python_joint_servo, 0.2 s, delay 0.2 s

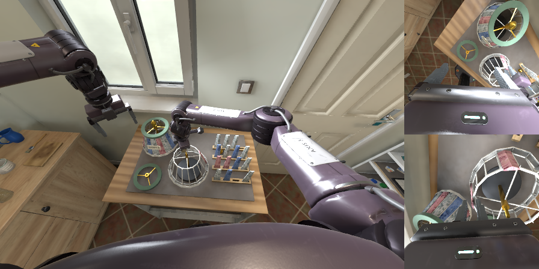R joints 76 4 -94 67 -68 -23 47, 559 50 200, 28 6 -96, -94 -21 -28, 20. L joints 125 42 -127 90 -78 25 162, 533 283 400, 0 0 -100, 49 -87 0, 110. Torso joints 931. Base. Camera 133 -6 806, 62 -7 -78, -11 -99 0
right.servo_j([1.328, 0.072, -1.646, 1.168, -1.192, -0.407, 0.815])
right.gripper.move(0.020)
left.servo_j([2.174, 0.732, -2.214, 1.568, -1.358, 0.433, 2.823])
left.gripper.move(0.110)
torso.move(0.931)
base.move(0.000, 0.000, 0.000)

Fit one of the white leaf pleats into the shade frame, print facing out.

right.servo_j([1.337, 0.081, -1.635, 1.195, -1.211, -0.409, 0.832])
left.servo_j([2.174, 0.732, -2.214, 1.569, -1.358, 0.433, 2.824])
